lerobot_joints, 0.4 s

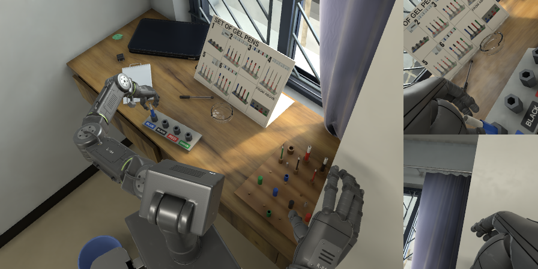R joints 54 143 14 123 -6 22 -154, 235 -120 1640, 53 74 -42, 65 -3 76, 81, tips 13 -10 103, 18 89 104, 3 90 105, -11 90 102, -24 88 86. L joints 122 119 -122 64 108 -58 -56, 224 720 985, -3 -2 -100, -100 -8 3, 20, tips 13 -23 104, 19 -56 106, 5 -55 105, -8 -33 55, -18 -33 50. Torso joints 842. Base. Camera 5 -276 2165, 22 53 -82, 87 -49 -8
{"right_j1.pos": 54.5, "right_j2.pos": 143.2, "right_j3.pos": 14.0, "right_j4.pos": 123.1, "right_j5.pos": -5.7, "right_j6.pos": 21.5, "right_j7.pos": -153.5, "right_grip.pos": 100, "right_thumb_x.pos": 12.6, "right_thumb_y.pos": -10.4, "right_thumb_z.pos": 103.3, "right_index_x.pos": 17.7, "right_index_y.pos": 89.0, "right_index_z.pos": 104.3, "right_middle_x.pos": 3.3, "right_middle_y.pos": 89.6, "right_middle_z.pos": 105.3, "right_ring_x.pos": -10.5, "right_ring_y.pos": 89.9, "right_ring_z.pos": 102.2, "right_little_x.pos": -23.7, "right_little_y.pos": 87.9, "right_little_z.pos": 85.8, "left_j1.pos": 122.0, "left_j2.pos": 119.3, "left_j3.pos": -122.3, "left_j4.pos": 64.2, "left_j5.pos": 107.6, "left_j6.pos": -57.9, "left_j7.pos": -55.8, "left_grip.pos": 25, "left_thumb_x.pos": 12.6, "left_thumb_y.pos": -22.8, "left_thumb_z.pos": 104.2, "left_index_x.pos": 19.5, "left_index_y.pos": -56.1, "left_index_z.pos": 106.0, "left_middle_x.pos": 5.3, "left_middle_y.pos": -54.9, "left_middle_z.pos": 105.0, "left_ring_x.pos": -8.4, "left_ring_y.pos": -33.5, "left_ring_z.pos": 55.1, "left_little_x.pos": -18.3, "left_little_y.pos": -32.7, "left_little_z.pos": 50.1, "t1.pos": 842.0, "forward.pos": 0.0, "left.pos": 0.0, "turn_left.pos": 0.0}

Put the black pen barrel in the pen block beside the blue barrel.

{"right_j1.pos": 54.5, "right_j2.pos": 143.2, "right_j3.pos": 14.0, "right_j4.pos": 123.1, "right_j5.pos": -5.7, "right_j6.pos": 21.5, "right_j7.pos": -153.5, "right_grip.pos": 100, "right_thumb_x.pos": 12.5, "right_thumb_y.pos": -10.3, "right_thumb_z.pos": 103.3, "right_index_x.pos": 17.8, "right_index_y.pos": 89.0, "right_index_z.pos": 104.3, "right_middle_x.pos": 3.3, "right_middle_y.pos": 89.6, "right_middle_z.pos": 105.3, "right_ring_x.pos": -10.6, "right_ring_y.pos": 89.9, "right_ring_z.pos": 102.2, "right_little_x.pos": -23.7, "right_little_y.pos": 87.8, "right_little_z.pos": 85.8, "left_j1.pos": 120.7, "left_j2.pos": 119.3, "left_j3.pos": -120.3, "left_j4.pos": 65.0, "left_j5.pos": 107.2, "left_j6.pos": -58.7, "left_j7.pos": -54.8, "left_grip.pos": 25, "left_thumb_x.pos": 12.7, "left_thumb_y.pos": -22.8, "left_thumb_z.pos": 103.9, "left_index_x.pos": 19.9, "left_index_y.pos": -55.1, "left_index_z.pos": 105.6, "left_middle_x.pos": 5.3, "left_middle_y.pos": -55.1, "left_middle_z.pos": 105.7, "left_ring_x.pos": -8.4, "left_ring_y.pos": -33.6, "left_ring_z.pos": 54.8, "left_little_x.pos": -18.1, "left_little_y.pos": -32.8, "left_little_z.pos": 50.3, "t1.pos": 842.1, "forward.pos": 0.1, "left.pos": 0.0, "turn_left.pos": 0.0}
